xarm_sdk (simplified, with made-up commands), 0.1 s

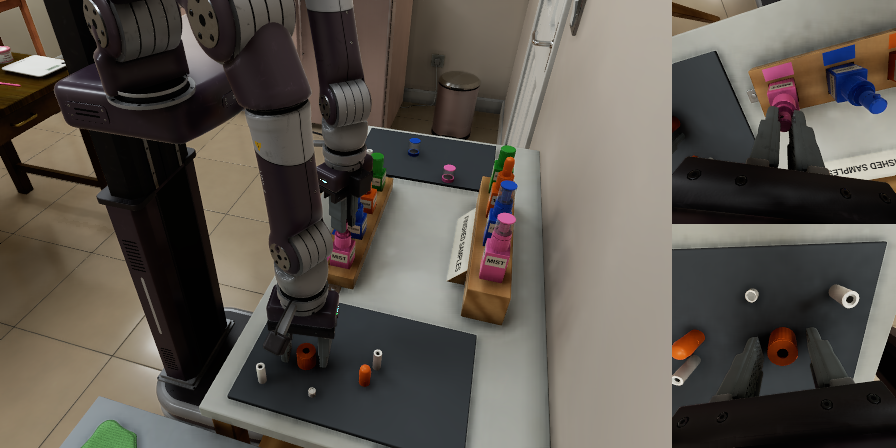R 352 -352 24, -1 0 -100, -99 -14 1, 48. L 347 -130 115, 0 0 -100, 44 90 0, 15. Base. Camera 524 -780 646, -22 75 -62, 96 28 1
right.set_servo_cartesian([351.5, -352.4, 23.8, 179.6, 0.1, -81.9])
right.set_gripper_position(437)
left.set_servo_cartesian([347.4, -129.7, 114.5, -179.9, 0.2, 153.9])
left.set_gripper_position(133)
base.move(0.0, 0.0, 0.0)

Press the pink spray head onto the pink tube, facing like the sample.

right.set_servo_cartesian([352.7, -353.0, 19.0, 179.7, 0.0, -81.9])
left.set_servo_cartesian([346.5, -129.1, 101.8, -179.9, -0.1, 153.9])
left.set_gripper_position(68)
base.move(0.1, 0.0, 0.0)
